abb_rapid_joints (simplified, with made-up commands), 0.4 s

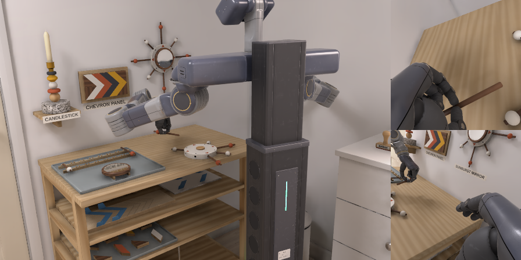R joints 58 77 -64 37 129 -96 -60, 545 -374 183, -7 59 -80, 64 65 42, 96, tips 15 -12 123, 21 106 124, 4 106 125, -13 107 122, -28 104 102. L joints 41 71 -78 70 89 -61 -24, 595 146 69, -7 -10 -99, -67 74 -2, 0, tips 18 -37 106, 19 -54 108, 6 -45 63, -11 -43 56, -22 -42 51. Torso joints 540. Base. Camera -1068 642 580, 90 -35 -27, -37 -93 -3
T_ROB_R: MoveAbsJ [58.2,76.8,-63.8,37.4,128.6,-95.6,-60.2], v10, fine, tool0;
T_ROB_R: g_MoveTo 96.0;
T_ROB_R: Set_thumb [14.9,-12.0,123.1];
T_ROB_R: Set_index [21.1,105.7,124.2];
T_ROB_R: Set_middle [4.0,106.3,125.3];
T_ROB_R: Set_ring [-12.5,106.7,121.6];
T_ROB_R: Set_little [-28.1,104.4,102.2];
T_ROB_L: MoveAbsJ [40.6,71.3,-77.6,69.6,89.2,-61.3,-23.9], v10, fine, tool0;
T_ROB_L: g_MoveTo 0.0;
T_ROB_L: Set_thumb [17.7,-36.8,105.9];
T_ROB_L: Set_index [18.8,-54.2,108.0];
T_ROB_L: Set_middle [6.1,-44.9,63.3];
T_ROB_L: Set_ring [-10.5,-42.7,56.0];
T_ROB_L: Set_little [-22.0,-42.0,51.1];
Set_torso [540.0];
Set_base [0.0,0.0,0.0];

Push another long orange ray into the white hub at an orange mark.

T_ROB_R: MoveAbsJ [58.3,76.8,-63.8,37.5,128.6,-95.5,-60.1], v10, fine, tool0;
T_ROB_L: MoveAbsJ [15.9,74.8,-72.2,39.4,102.2,-74.8,-60.1], v400, fine, tool0;
T_ROB_L: Set_thumb [18.4,-40.6,104.1];
T_ROB_L: Set_index [19.2,-50.2,105.7];
T_ROB_L: Set_middle [6.1,-44.9,63.5];
T_ROB_L: Set_ring [-10.7,-42.9,55.7];
T_ROB_L: Set_little [-21.3,-41.2,51.8];
